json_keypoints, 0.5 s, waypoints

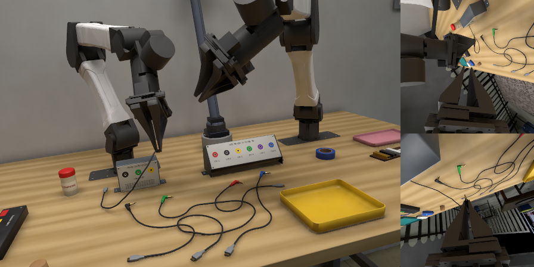R 271 -215 123, 58 -5 -82, 23 97 10, 6. L 312 -118 231, -16 -80 -58, 65 35 -67, 13. Camera 907 -266 329, -93 22 -28, 25 96 -9
{"right": {"points": [202.2, -209.7, 221.0, 268.4, -227.9, 121.8, 274.3, -202.5, 124.5]}, "left": {"points": [331.2, -22.0, 300.1, 322.8, -112.0, 219.4, 301.1, -123.8, 241.7]}}

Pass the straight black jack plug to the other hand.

{"right": {"points": [192.2, -237.5, 233.4, 277.9, -235.7, 148.8, 276.2, -214.2, 150.3]}, "left": {"points": [330.9, -42.8, 288.4, 322.0, -133.0, 208.1, 300.2, -144.6, 230.4]}}
